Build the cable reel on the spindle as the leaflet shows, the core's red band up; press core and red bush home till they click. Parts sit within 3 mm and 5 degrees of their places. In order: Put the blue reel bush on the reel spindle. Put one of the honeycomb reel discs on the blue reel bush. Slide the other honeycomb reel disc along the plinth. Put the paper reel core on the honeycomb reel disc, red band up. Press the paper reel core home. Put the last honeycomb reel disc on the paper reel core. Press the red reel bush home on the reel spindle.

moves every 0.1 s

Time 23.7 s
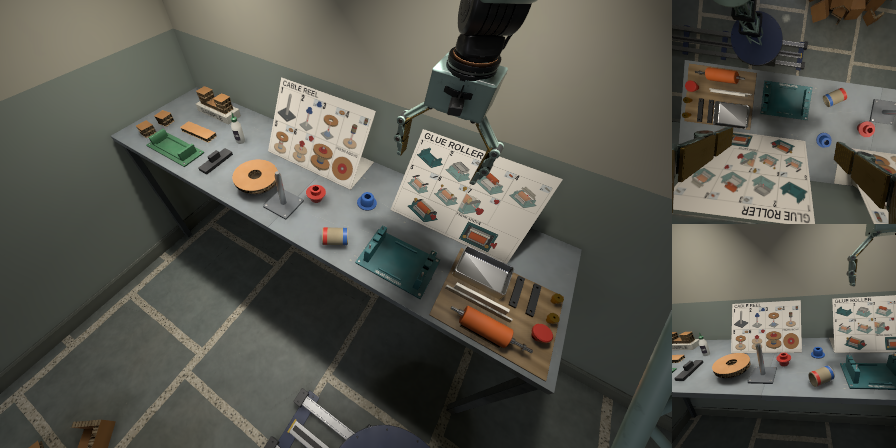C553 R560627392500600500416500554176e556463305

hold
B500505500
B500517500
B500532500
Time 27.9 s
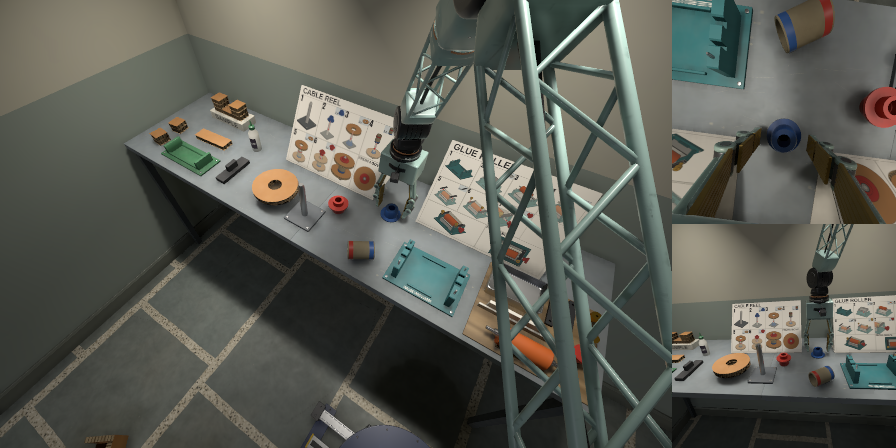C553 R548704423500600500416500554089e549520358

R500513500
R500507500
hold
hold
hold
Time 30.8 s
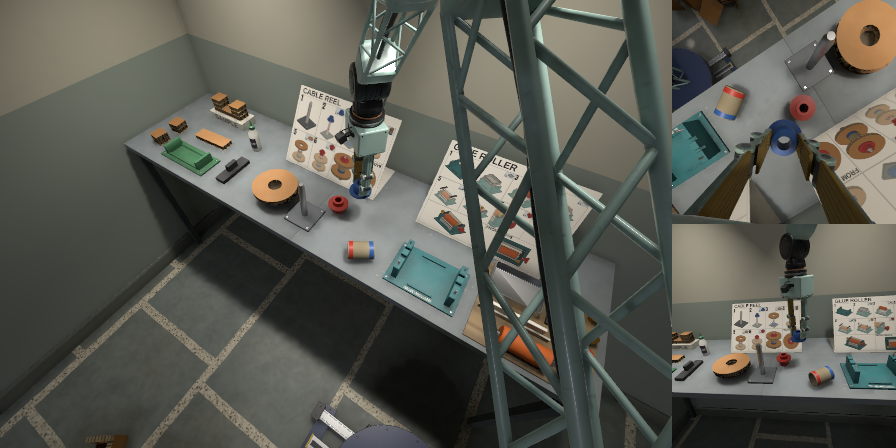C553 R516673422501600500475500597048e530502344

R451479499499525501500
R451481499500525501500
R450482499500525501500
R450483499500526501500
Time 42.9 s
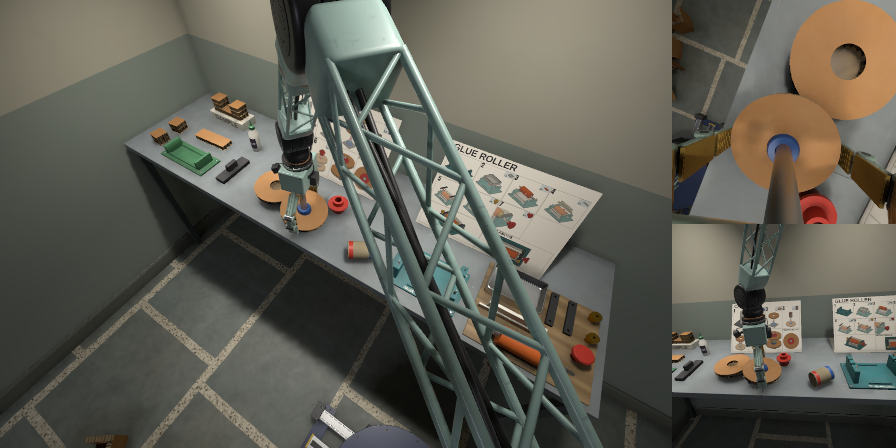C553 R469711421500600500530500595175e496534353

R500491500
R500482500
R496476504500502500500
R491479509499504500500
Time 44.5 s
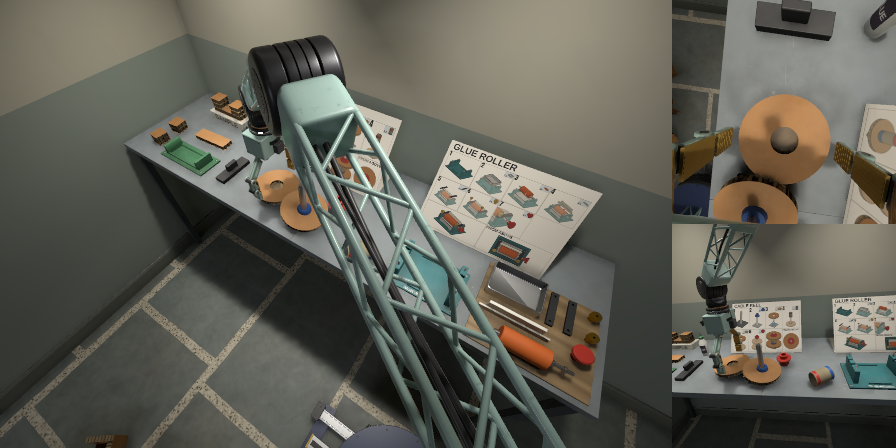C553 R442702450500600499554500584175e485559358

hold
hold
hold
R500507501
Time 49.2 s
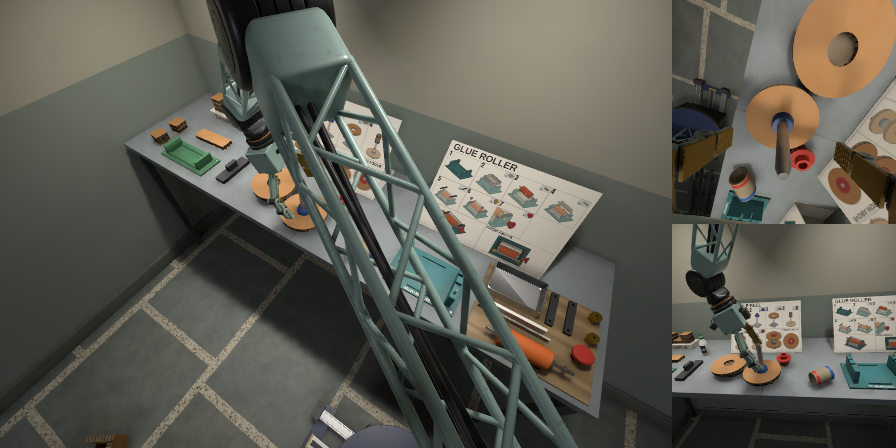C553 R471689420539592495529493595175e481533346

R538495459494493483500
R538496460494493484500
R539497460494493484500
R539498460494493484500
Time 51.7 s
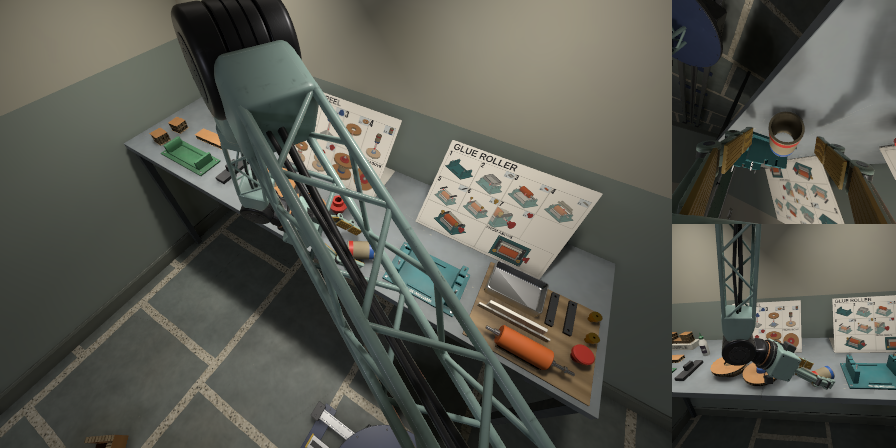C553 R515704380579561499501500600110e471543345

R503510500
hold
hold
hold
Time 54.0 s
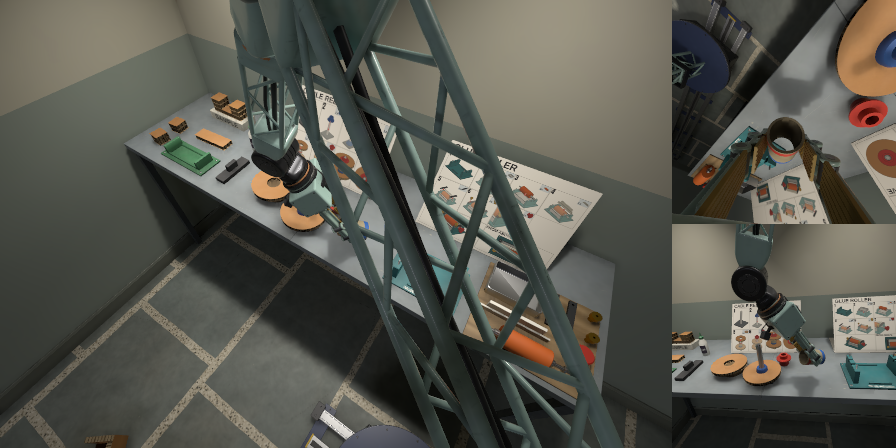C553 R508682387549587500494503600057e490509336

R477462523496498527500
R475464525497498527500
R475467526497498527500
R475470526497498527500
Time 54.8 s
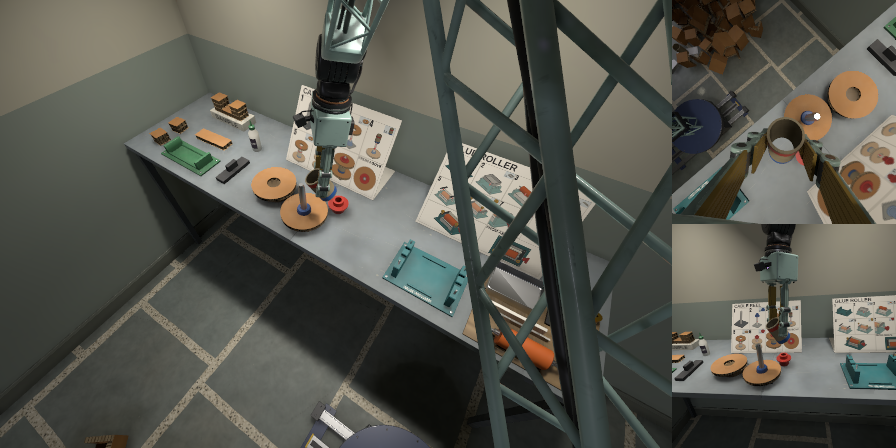C553 R486656408482598492484505599057e520490332

R467481533497498529500
R466490534498498530500
R470501531498498528500
R481512521499499523500
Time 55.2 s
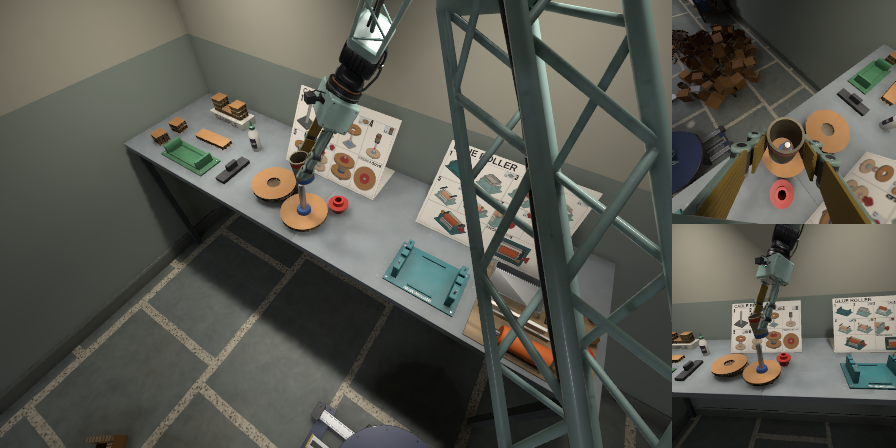C553 R472653420450586486479503598057e529500343

R490515510500499517500
R497510503
R500504501501501505500
hold
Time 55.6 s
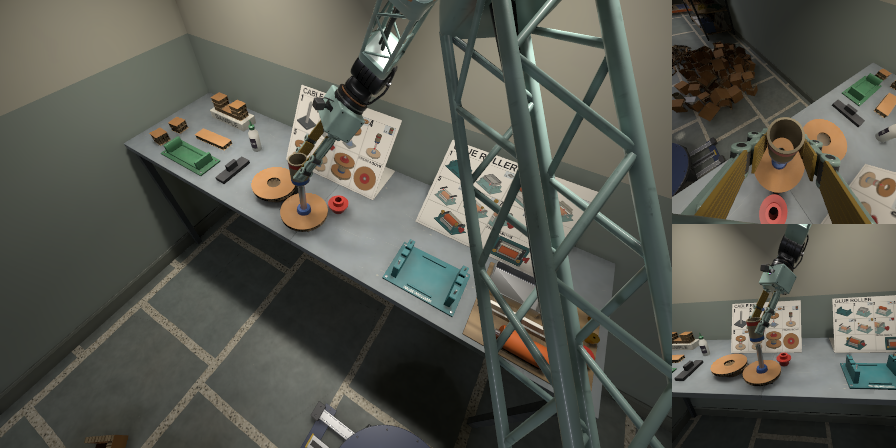C553 R471656422441579486478500598057e533508349

hold
hold
hold
hold
R500510499
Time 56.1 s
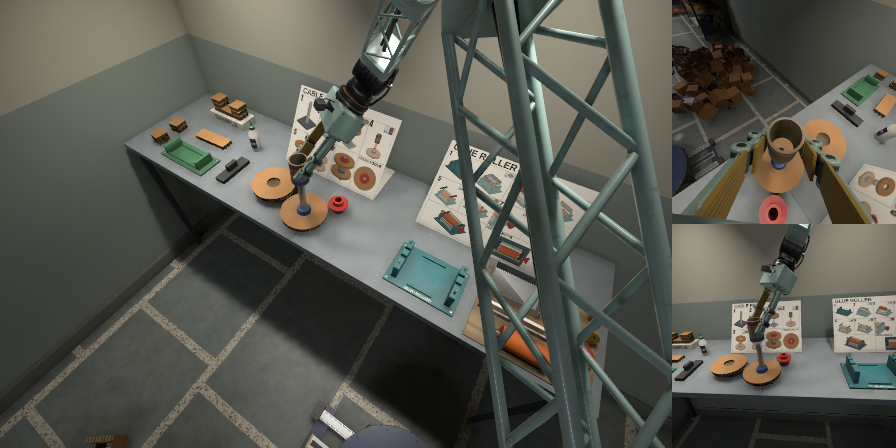C553 R471656422440579487478500598057e533508349

R500522499
R500535500
R500543500
R500547500
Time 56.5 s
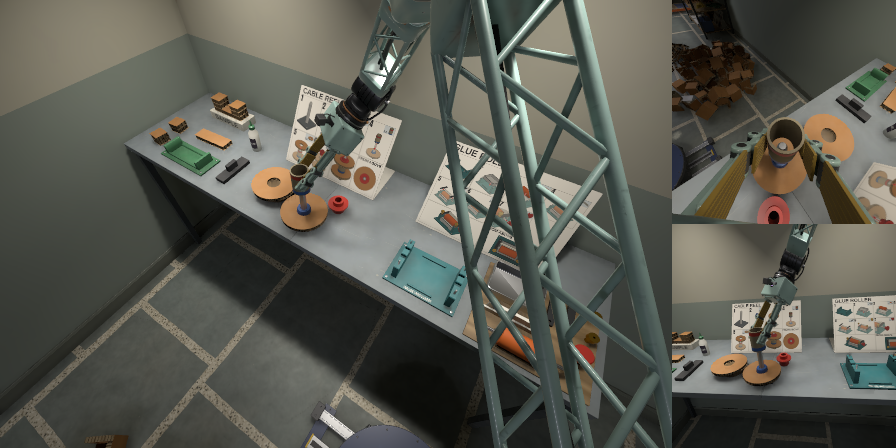C553 R471670422440579486478501598057e533516354

R500548500
R501541500
R501533500
R500523500
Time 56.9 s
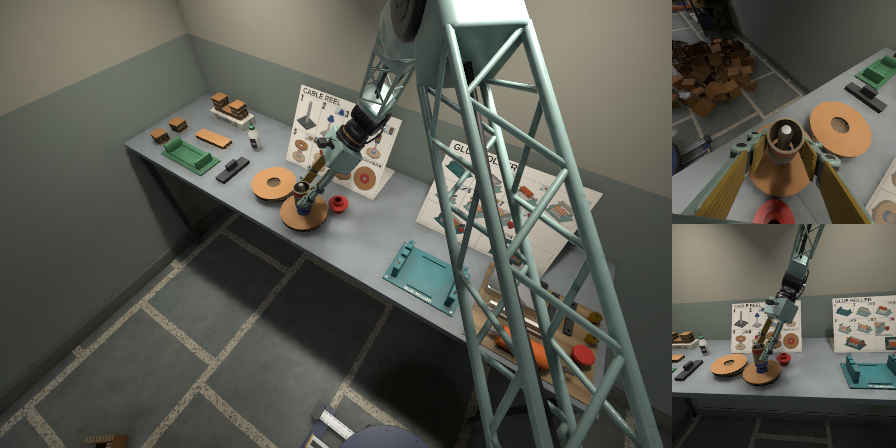C553 R471688421440579486478501597057e532529361

R500517500
R500513500
R500511500
R500507500
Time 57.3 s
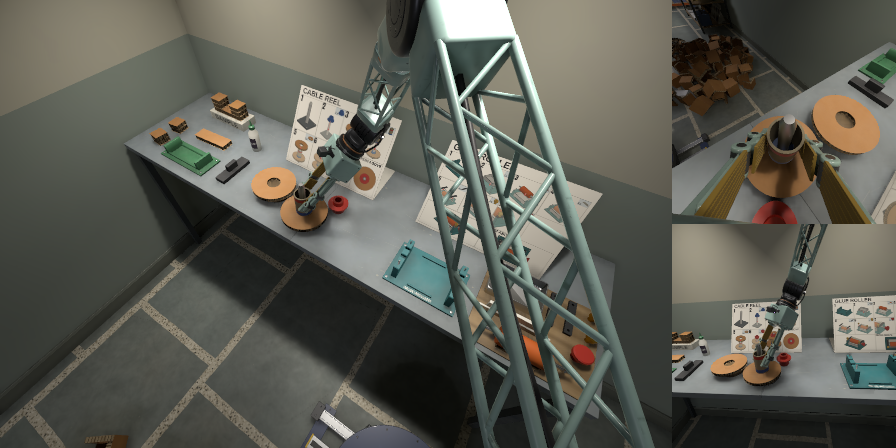C553 R471694421440579486478500598057e531533362

R500502500
hold
hold
R500501500500500500526
hold
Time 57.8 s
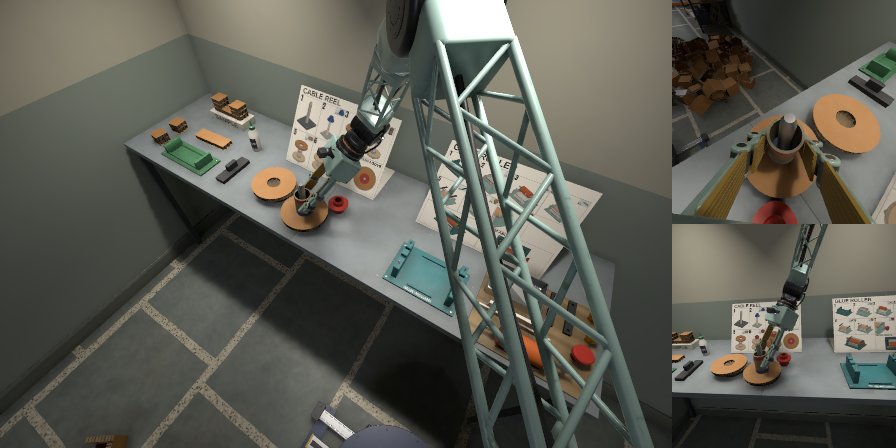C553 R471694421440579487478500598057e532533363

hold
hold
hold
hold
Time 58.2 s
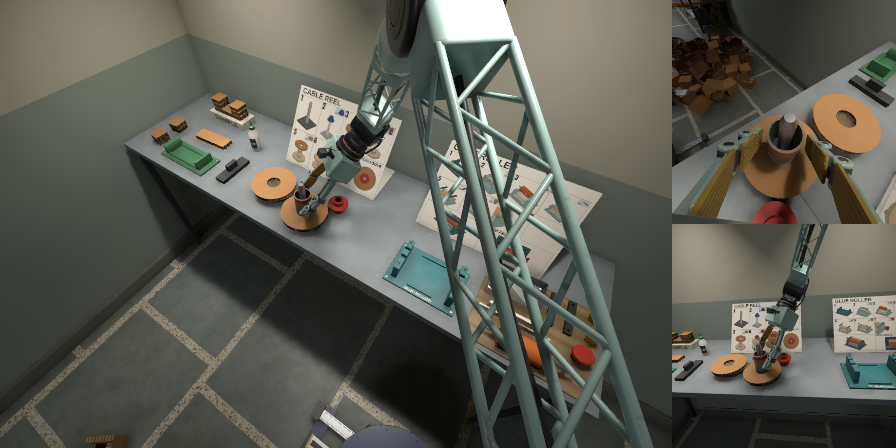C553 R471695421440579487478500598083e532534363

R500497500499500498500
R500491500499500495500
R499486500499499489500
R499483499499499482500
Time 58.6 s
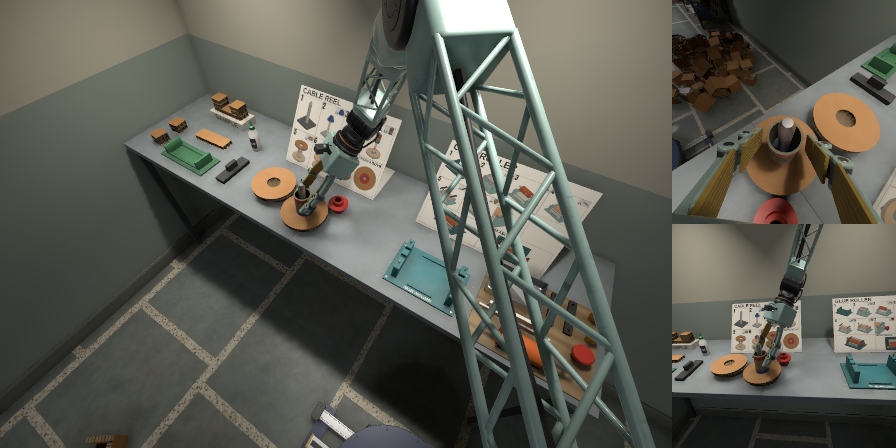C553 R471691421446583485478503598083e528530360

R498482499500500476500
R498481499502501473500
R498481500505502472500
R497482500508503473500
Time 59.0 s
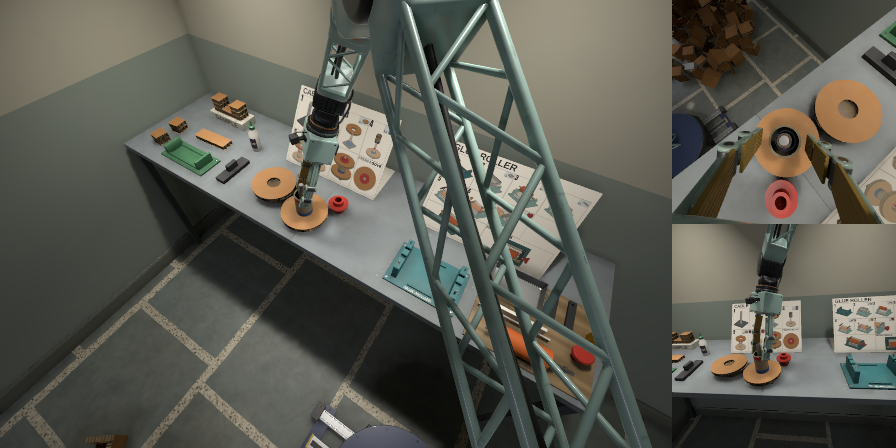C553 R471684421476596489482507598083e514518351

R497484500509503478500
R496488500508502484500
R498493500505501489500
hold
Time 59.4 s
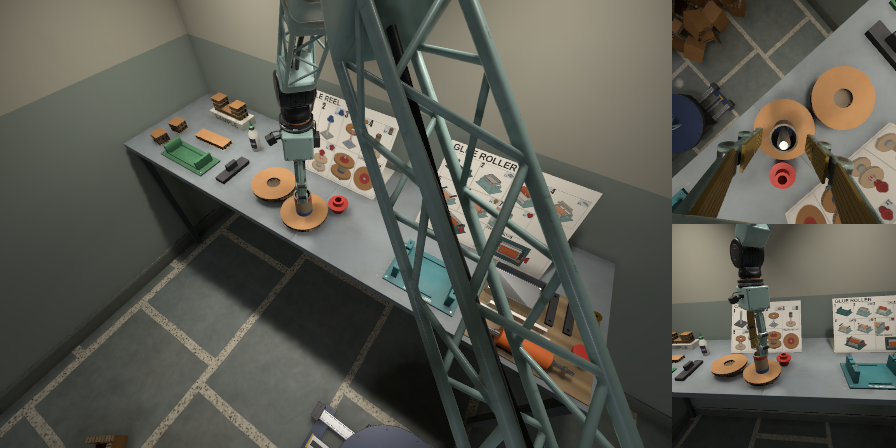C553 R470678421498600500487500599083e502511343

hold
R500501500500500499500
hold
hold
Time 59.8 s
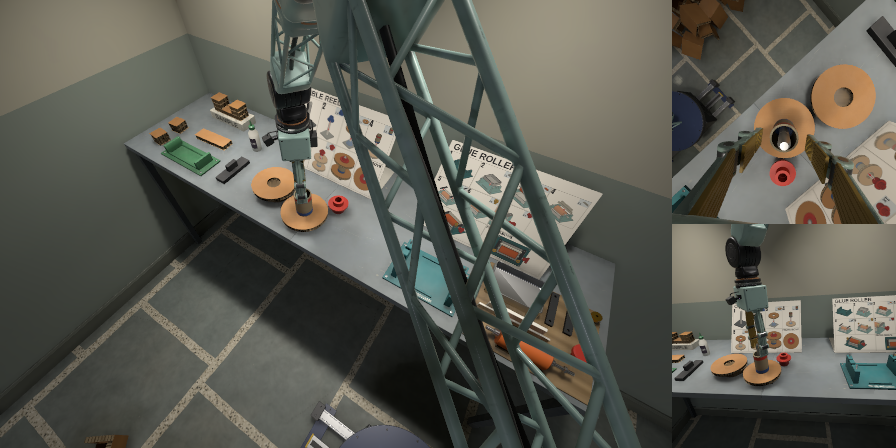C553 R470678421500600500487500599083e501511342

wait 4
R501500500
hold
hold
hold
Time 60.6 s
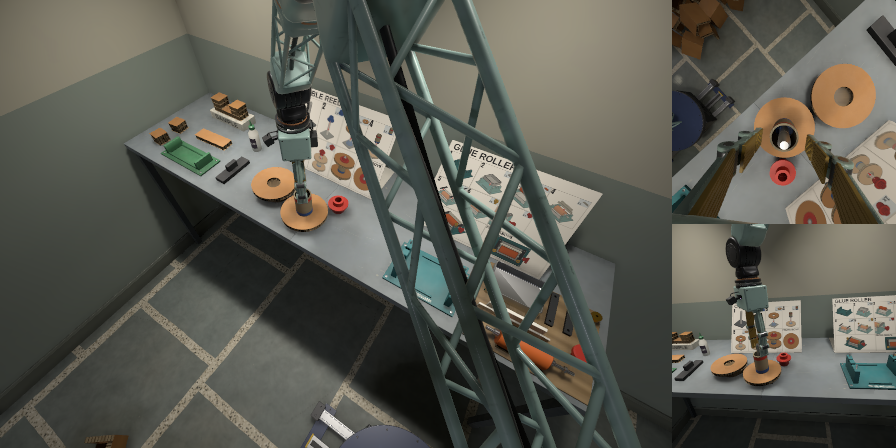C553 R470678421500600500487500599083e501511342

R500500500500500500462
hold
hold
hold
hold
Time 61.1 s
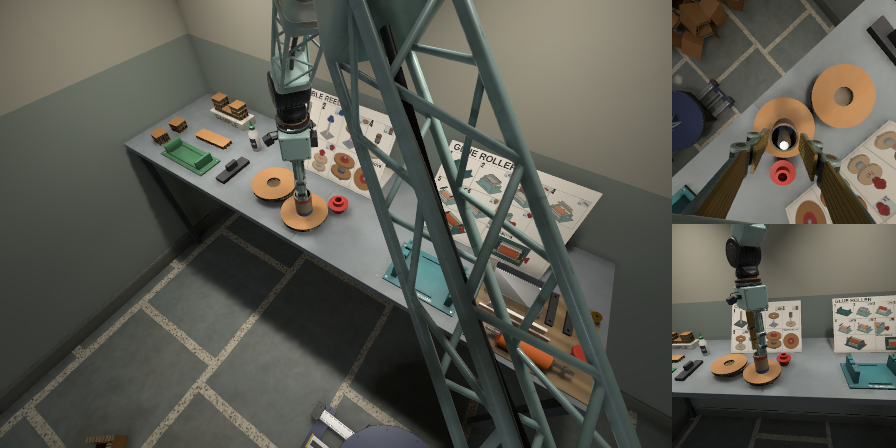C553 R470678421500600500487500599052e501511342

hold
hold
hold
R500503500
R501508500
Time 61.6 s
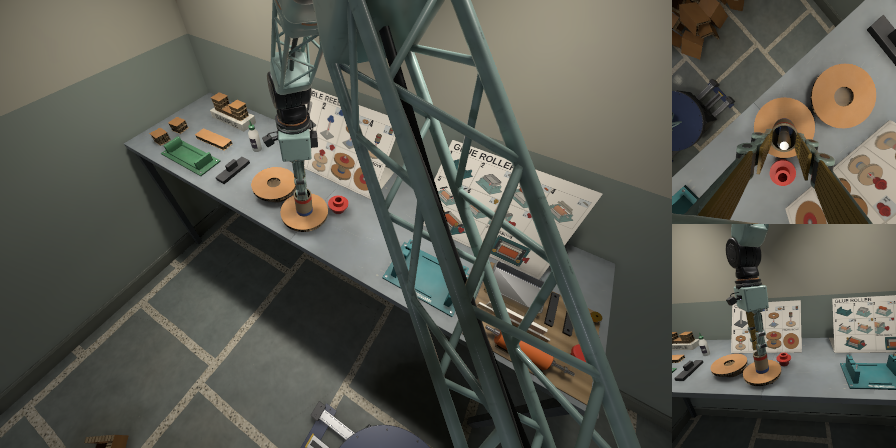C553 R470679421500600500487500599045e501511343

R501512500
R500513500
R500513500
R500515500
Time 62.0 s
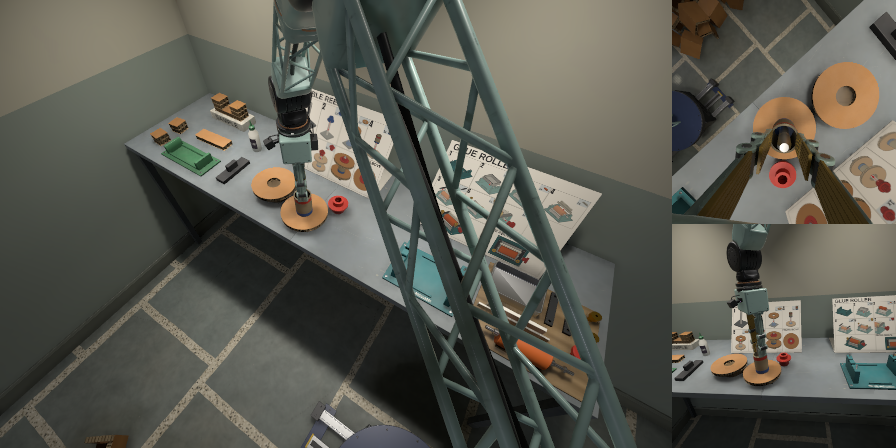C553 R470681422500600500487500599046e501513344

R500516500
hold
R500512500
R500506500
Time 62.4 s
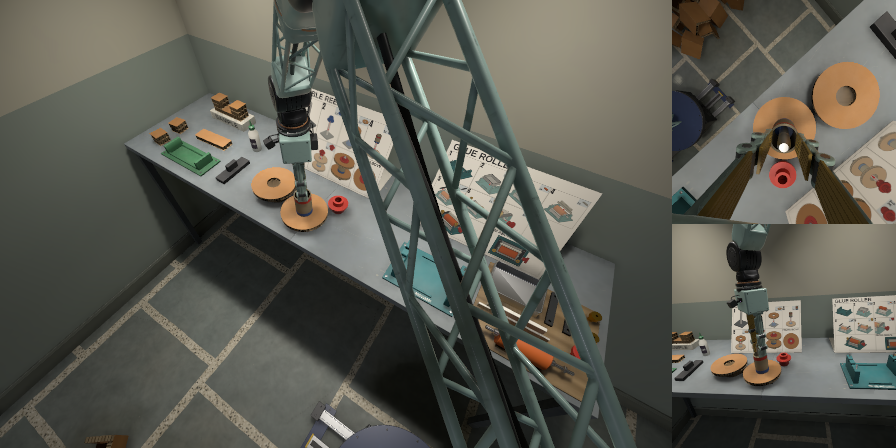C553 R470681421500600500487500599046e501513344

R500500500
R500494500
R500491500
R500493499
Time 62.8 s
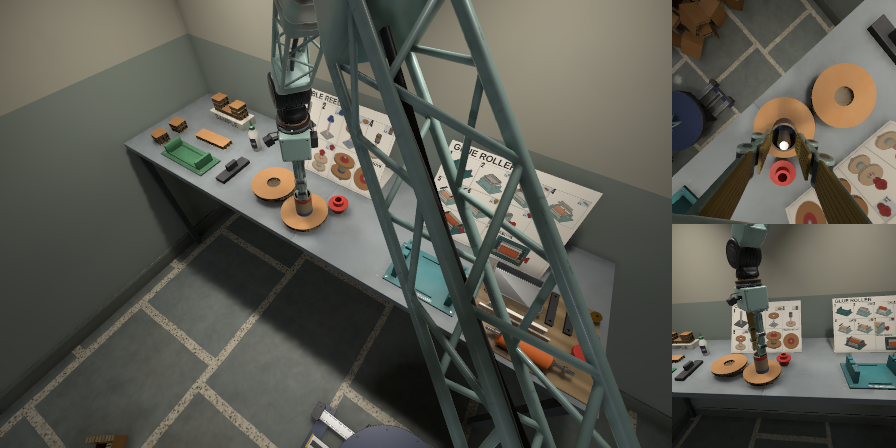C553 R470678421500600500487500599045e501512343

hold
hold
hold
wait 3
R500490501500502500540
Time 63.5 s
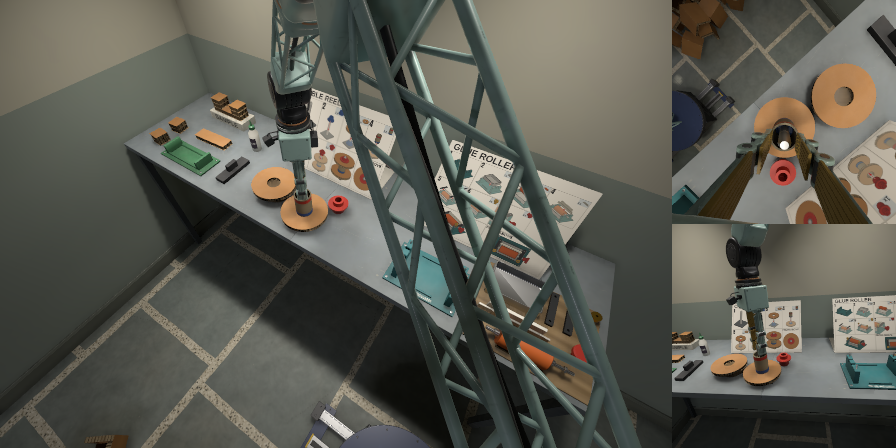C553 R470678421500600500487500599045e501511342

R498480503500504500540
R488474512500509500540
R478480522500513500540
R470499531499516499540
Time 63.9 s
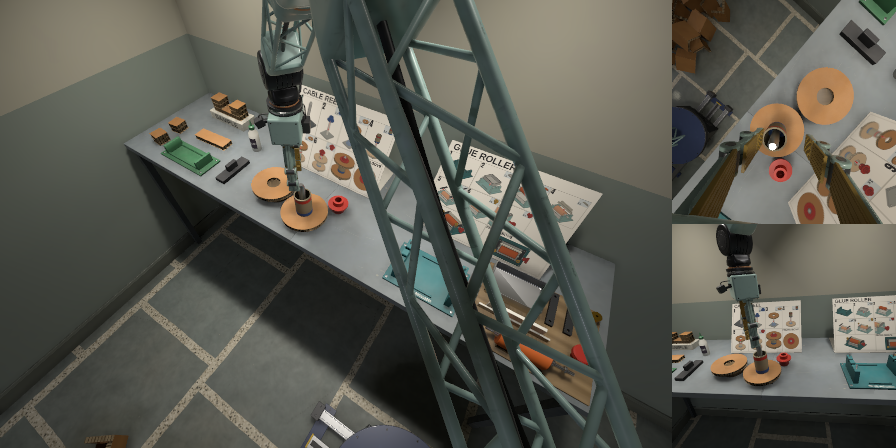C553 R464669428500600500502500600085e500510341

R467517535499517499540
R466531536500517500540
R467536533502517501540
R469538531503517501540
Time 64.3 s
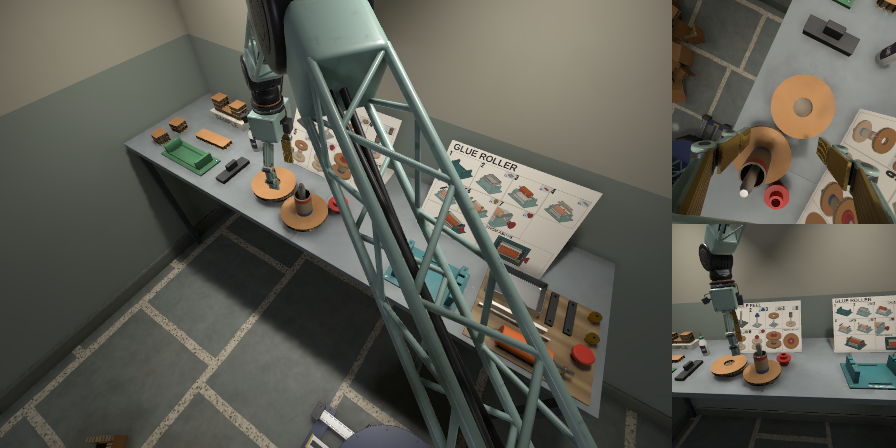C553 R449680442501600498528501596133e491532350

R471542530502517501540
R475543527502516501536
R479542523503515501500
R485535515503512501500
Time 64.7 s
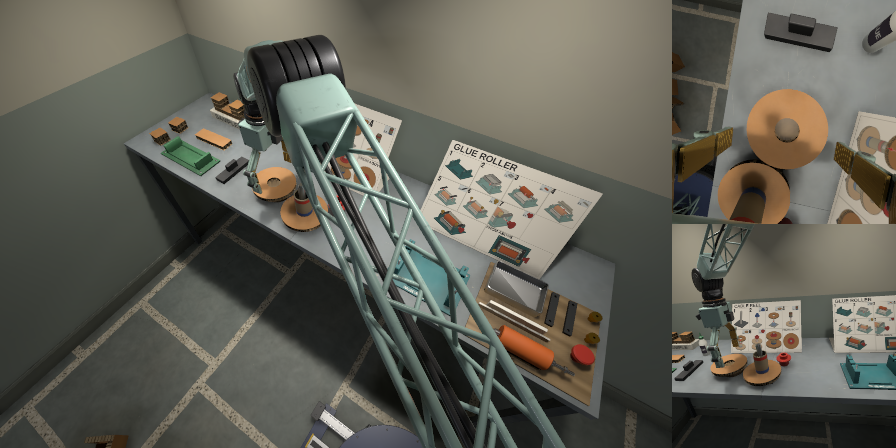C553 R440697452502600497549501587176e484559357

R491526508503508502500
R497513504503504502500
hold
hold
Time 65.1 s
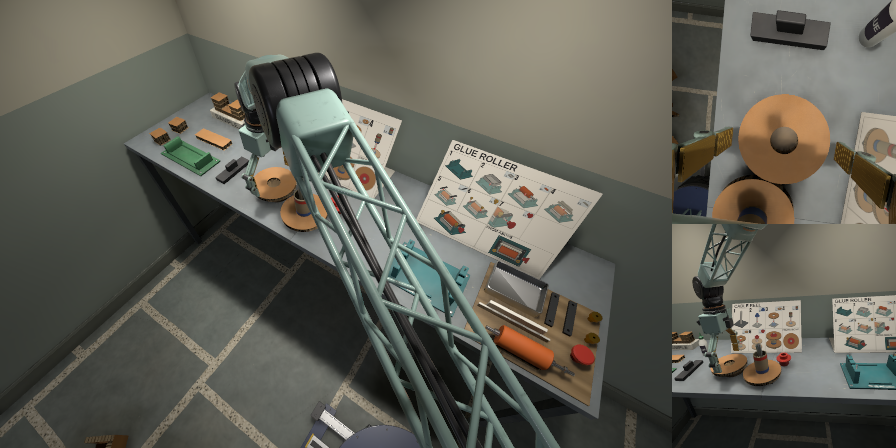C553 R438702453500600499554501584176e483565358

R500501500
hold
hold
hold
R499506500
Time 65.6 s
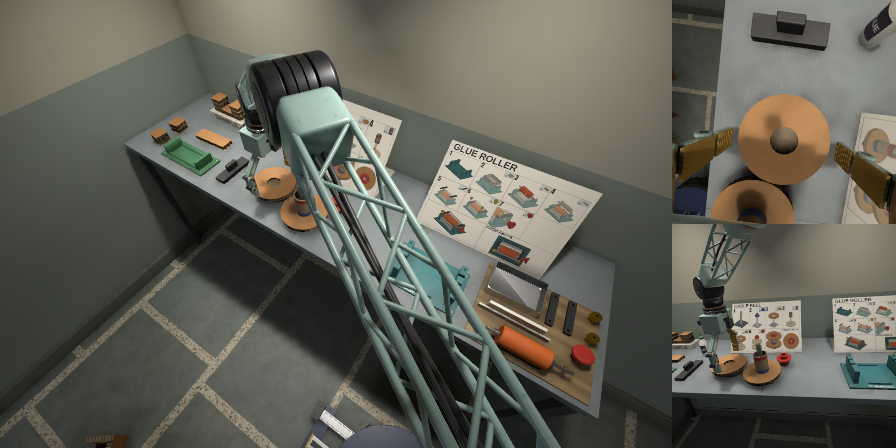C553 R438702453500600500554500584176e483564358

R499512501
R500515501
R500512500
R500506500
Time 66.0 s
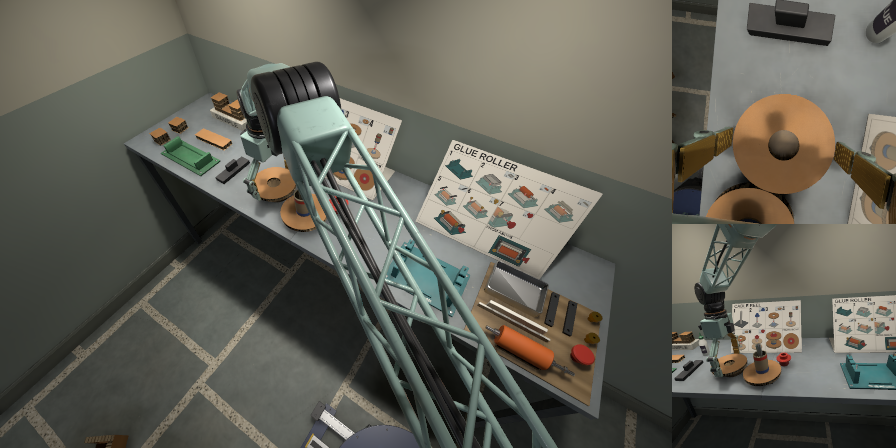C553 R438708453500600500554500584176e483569359

R500502500
hold
hold
R500500500500500500488
hold
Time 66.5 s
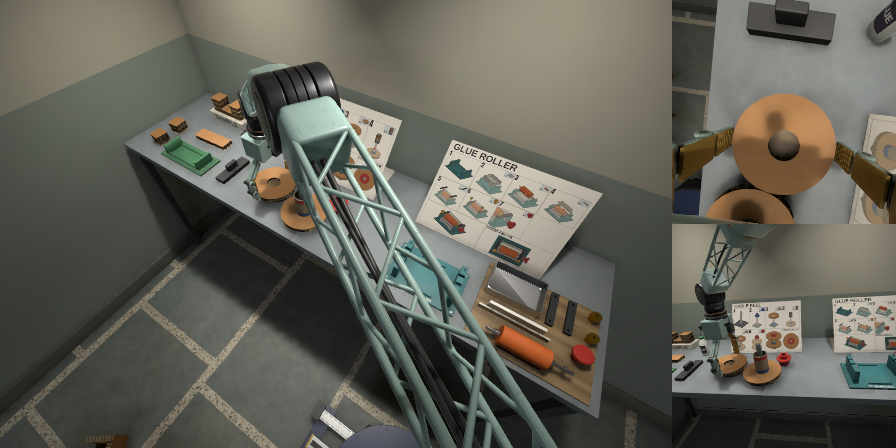C553 R438708453500600500554500584176e483569359

hold
hold
hold
hold
